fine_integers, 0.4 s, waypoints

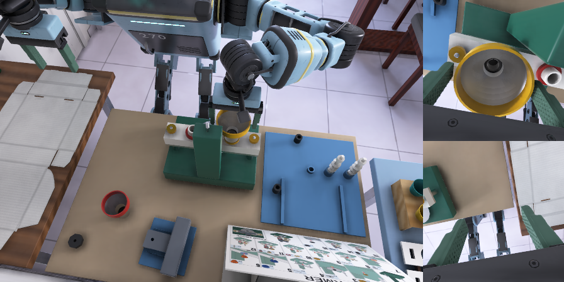R 458 -163 405, 0 1 -100, -1 -100 -1, 73. L 464 271 261, 2 -1 -100, 1 -100 1, 103. Base. Camera 887 277 871, -50 -8 -86, -14 99 -1
45829,-16287,40518,-31326,96,-63,7293,46383,27087,26094,31340,165,367,10309,0,0,0

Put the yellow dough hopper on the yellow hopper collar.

45834,-16279,40489,-31327,95,-57,7293,46292,27143,26891,31363,159,364,10308,1,-1,0
